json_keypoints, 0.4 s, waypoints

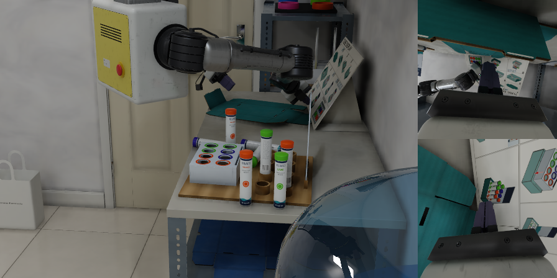R 698 20 920, 77 7 -64, 62 -36 70, 0. L 517 274 945, 38 -70 -61, 88 48 0, 0. Base. Camera -742 -1607 1528, 49 80 -34, 85 -53 0
{"right": {"points": [606.2, 11.1, 996.7, 692.2, 23.6, 913.3, 704.5, 16.4, 927.3]}, "left": {"points": [471.6, 357.2, 1018.6, 525.6, 278.5, 945.2, 508.1, 269.0, 945.3]}, "base": [0.0, 0.0, 0.000]}

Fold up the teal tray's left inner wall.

{"right": {"points": [641.6, 47.9, 998.6, 725.4, 60.6, 912.8, 740.9, 51.5, 930.2]}, "left": {"points": [524.3, 419.4, 1018.0, 574.4, 338.2, 944.5, 556.4, 329.5, 944.5]}, "base": [0.0, 0.1, 0.001]}
